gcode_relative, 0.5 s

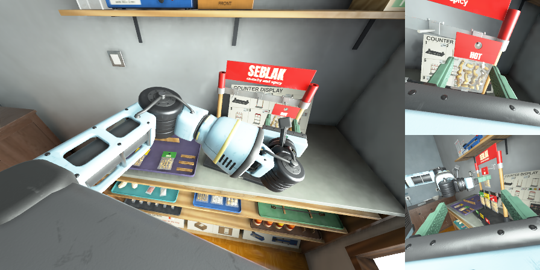R 362 -366 293, 40 90 18, 91 -40 -1, 101. L 554 -74 305, 100 -3 1, -3 -100 0, 67. Base. Head 21 42. Camera 110 30 585, 69 26 -67, 35 -94 0

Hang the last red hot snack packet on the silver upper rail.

T2 G91 G1 X26.1 Y-1.2 Z-1.9 A0.5 B0.1 C0.1 S57.0
